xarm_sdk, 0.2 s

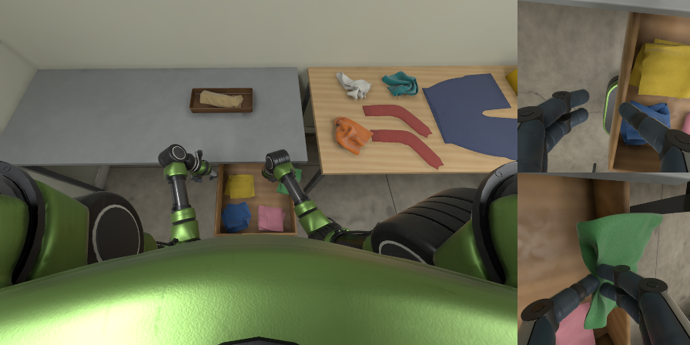R 403 -113 804, 1 -45 -89, 2 -89 45, 0, tips 0 -13 145, 12 1 146, -12 2 146. L 384 249 876, 0 6 -100, 2 -100 -6, 32, tips 0 25 145, 12 -24 146, -12 -24 146. Base. Head 0 69. Camera 88 0 1712, 36 0 -93, 0 -100 0
right.set_servo_cartesian([402.5, -113.0, 804.2, 153.0, 0.1, 1.3])
right.set_gripper_position(0)
right.move_thumb(0.0, -13.0, 144.8)
right.move_index(11.5, 1.3, 146.2)
right.move_middle(-11.5, 1.9, 145.7)
left.set_servo_cartesian([383.5, 248.9, 875.8, -176.3, 0.1, 1.3])
left.set_gripper_position(216)
left.move_thumb(0.0, 25.1, 145.3)
left.move_index(11.5, -24.1, 146.4)
left.move_middle(-11.5, -24.0, 146.4)
base.move(0.0, 0.0, 0.0)
head.move(0.0, 68.8)

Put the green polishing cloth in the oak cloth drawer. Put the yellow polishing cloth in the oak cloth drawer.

right.set_servo_cartesian([402.6, -94.6, 788.4, 151.0, -0.1, 1.6])
right.set_gripper_position(1)
right.move_thumb(0.0, -6.2, 142.4)
right.move_index(11.5, -4.5, 143.5)
right.move_middle(-11.5, -2.3, 144.3)
left.set_servo_cartesian([383.5, 251.8, 877.2, -175.9, 0.2, 1.3])
left.set_gripper_position(220)
left.move_thumb(0.0, 25.0, 145.4)
left.move_index(11.5, -24.0, 146.3)
left.move_middle(-11.5, -23.5, 146.5)
base.move(0.0, -0.1, 0.0)
head.move(0.1, 68.7)
